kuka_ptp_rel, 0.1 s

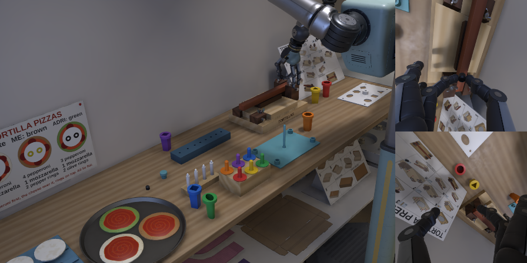R joints 132 55 -124 122 -71 18 12, 473 -264 314, 9 11 -99, -79 61 -1, 73, tips 0 -51 145, 23 103 129, 0 39 147, -23 102 129. L joints 116 6 -121 118 -63 -9 27, 481 26 210, 37 5 -93, 92 14 37, 11, tips 0 17 145, 23 -78 145, 0 -11 146, -23 -78 146. Torso joints 868. Base. Camera -710 1543 949, 69 -56 -47, -66 -75 -8

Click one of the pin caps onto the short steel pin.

R: PTP_REL {A1 -1.27, A2 -0.40, A3 0.85, A4 0.87, A5 3.23, A6 -0.63, A7 -1.63}
R: GRIP(54.0)
R: SET_thumb({thumb_x 0.0, thumb_y 2.2, thumb_z 0.1})
R: SET_middle({middle_x 0.0, middle_y -3.6, middle_z 0.0})
L: PTP_REL {A1 0.38, A2 1.23, A3 -0.83, A4 2.37, A5 2.22, A6 -4.04, A7 -5.65}
L: GRIP(0.0)
